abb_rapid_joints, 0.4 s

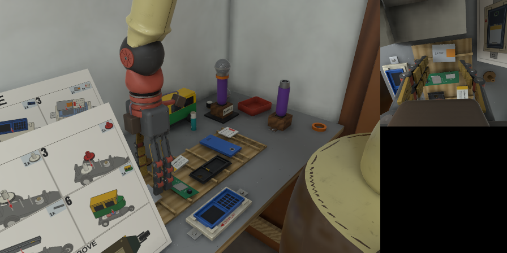R joints -27 18 33 106 9 23 -77, 445 229 65, -3 5 -100, 100 9 -3, 68. Torso joints 257. Camera -45 452 492, 72 -49 -49, -58 -82 -3
MoveAbsJ [-26.7,18.2,32.8,106.2,9.2,23.1,-76.8], vmax, fine, tool0;
g_MoveTo 68.1;
Set_torso [257.4];

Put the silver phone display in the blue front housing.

MoveAbsJ [-26.7,18.2,33.0,106.0,9.8,22.5,-77.0], vmax, fine, tool0;
